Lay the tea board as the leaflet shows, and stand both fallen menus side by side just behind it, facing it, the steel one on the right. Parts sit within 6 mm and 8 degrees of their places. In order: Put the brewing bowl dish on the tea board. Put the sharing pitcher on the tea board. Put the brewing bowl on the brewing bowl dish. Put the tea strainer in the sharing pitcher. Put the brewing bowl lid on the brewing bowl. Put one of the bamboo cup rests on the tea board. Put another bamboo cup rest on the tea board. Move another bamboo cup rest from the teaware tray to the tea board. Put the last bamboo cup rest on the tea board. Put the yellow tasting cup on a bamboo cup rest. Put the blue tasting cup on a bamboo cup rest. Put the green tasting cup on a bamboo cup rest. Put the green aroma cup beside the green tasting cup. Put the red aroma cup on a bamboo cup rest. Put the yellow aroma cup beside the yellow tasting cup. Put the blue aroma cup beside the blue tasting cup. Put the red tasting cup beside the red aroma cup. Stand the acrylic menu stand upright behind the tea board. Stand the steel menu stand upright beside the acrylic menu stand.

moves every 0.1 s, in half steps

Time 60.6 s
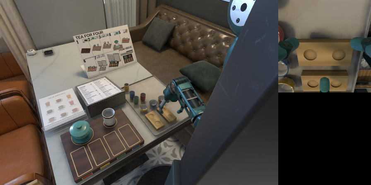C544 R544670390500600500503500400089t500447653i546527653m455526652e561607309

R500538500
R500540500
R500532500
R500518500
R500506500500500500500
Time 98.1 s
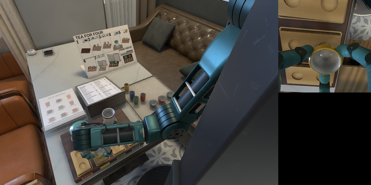C544 R458665324500600500512500401041t500472652i526515652m476514652e525602318

R500500502500500500500i490494496m510493496
R500500502i490493496m510493496
Ri490493496m510493496
Ri491493496m510493496
R502508500i491493496m510493496
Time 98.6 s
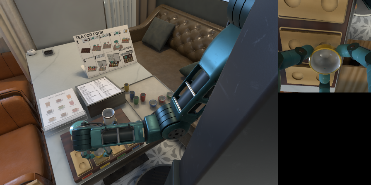C544 R458665325500600500512500401041t500472652i526515652m476514652e525602318

R502518501i491493496m510493496
R502522501i491493497m510493496
R500518500t500507498i493495498m507494497
Rt500502499i498498499m503498499
R500504500t500499500i501500500m499500500
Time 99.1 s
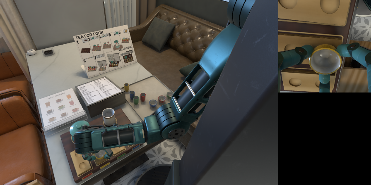C544 R458669325500600500512500401042t500471652i527515652m475514652e525602318

Rt500498500m499501500
Rt500498500i501501500m498501500
Rt500498500i502501500m498501500
Rt500496500i504502500m496503500
Rt500496500
Ri502501500
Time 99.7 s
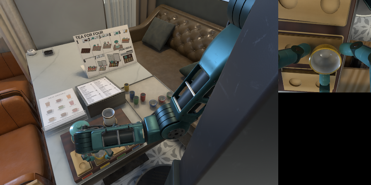C544 R458669325500600500512500401053t500466652i531518652m470517652e525602318

hold
Rt500499500
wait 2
R502476501m499501500
R506454507
R524454531500506500500
R548464558500512500500
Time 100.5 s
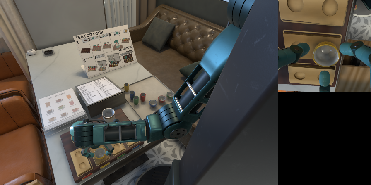C544 R461662328500600500511500401055t500464652i531518652m469518653e528603319

R560480576500514500500
R564494583500514500500
R566500582500516500500
R566502580500516500500
R564502581501514498500
